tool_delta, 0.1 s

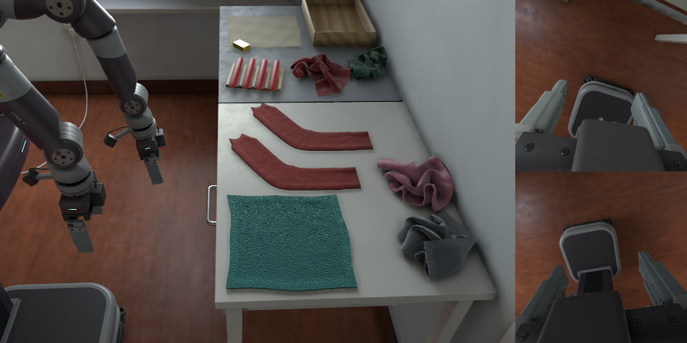R -333 765 654, 0 100 0, 6 0 -100, 94. L -258 875 964, 12 99 0, 22 -3 -98, 87. Base. Camera 1015, 1 67 74, 100 -2 0

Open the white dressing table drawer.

R500500500 L510510517497511487497 B500500500
